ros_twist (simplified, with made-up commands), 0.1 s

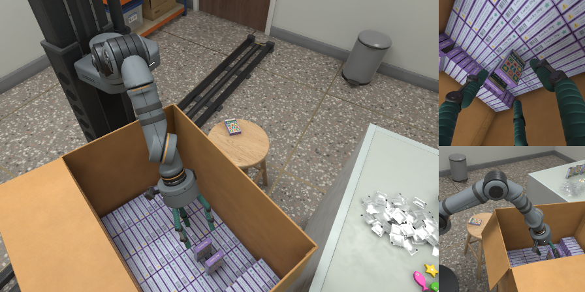R 673 -346 641, 42 -15 -90, -84 31 -44, 84. Base. Camera 880 -631 1469, -30 56 -77, 86 51 5

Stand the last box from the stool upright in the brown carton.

twist: {linear: {x: 0.000, y: 0.000, z: 0.000}, angular: {x: 0.00, y: 0.00, z: 0.00}}
gripper: {position: 0.084}
cmd_vel: {linear: {x: 0.000, y: 0.000}, angular: {z: 0.00}}
